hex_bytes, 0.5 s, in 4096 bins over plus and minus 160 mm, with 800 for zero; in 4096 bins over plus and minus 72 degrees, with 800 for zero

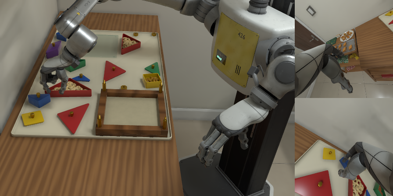R -290 711 1045, -1 100 1, -99 -1 10, 16, tips 15 28 134, 17 73 135, 7 47 80, -11 43 71. L 220 577 629, 0 100 0, 90 0 43, 104, tips 9 10 133, 25 -112 135, 6 -113 135, -11 -113 131. Base. Camera 810, 3 57 82, 100 -6 0

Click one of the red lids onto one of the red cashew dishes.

94251D9D380880B811DF68057F48077FC80A8008018068108007FE80A7FB7FF802800800800000800800800800800800800800800800800800800800800
